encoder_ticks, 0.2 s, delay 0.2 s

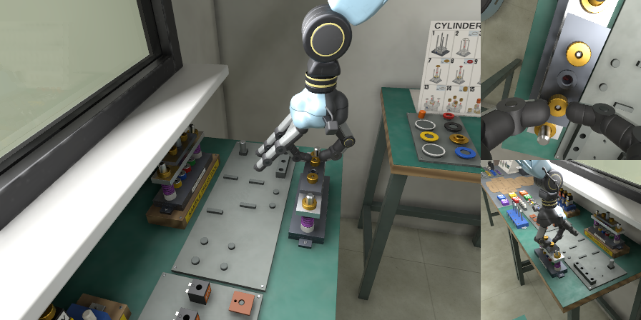R joints 25 47 25 102 -30 38 -8, 730 -71 118, 0 0 -100, 90 43 0, 15, tips 0 -23 158, 30 125 157, 0 15 161, -30 119 162. Torso joints 569. Camera 611 511 561, 37 -71 -60, -90 -42 -7
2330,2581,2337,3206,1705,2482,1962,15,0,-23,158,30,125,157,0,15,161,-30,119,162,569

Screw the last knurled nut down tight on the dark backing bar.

2316,2576,2315,3206,1728,2476,2024,0,0,-16,156,30,120,162,0,9,157,-30,121,161,569
